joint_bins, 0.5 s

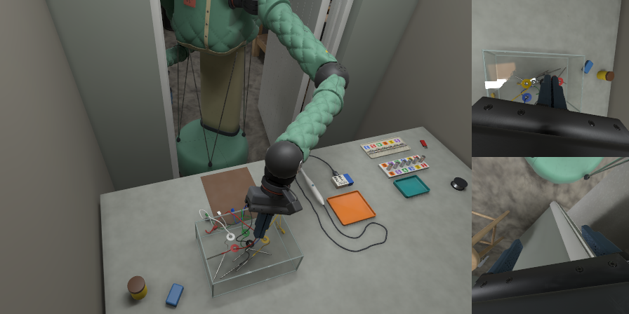R joints -34 4 -11 143 1 -100 1, 306 -158 673, 13 10 -99, -18 98 8, 110. L joints 70 53 -59 65 70 -71 -139, 999 625 982, 45 -1 -89, 48 -84 26, 2. Torso joints 672. Camera 1408 687 1678, -65 -23 -72, -39 92 6

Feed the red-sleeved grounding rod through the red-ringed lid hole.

127 128 128 128 128 128 128 255 131 119 115 128 103 124 149 10 128
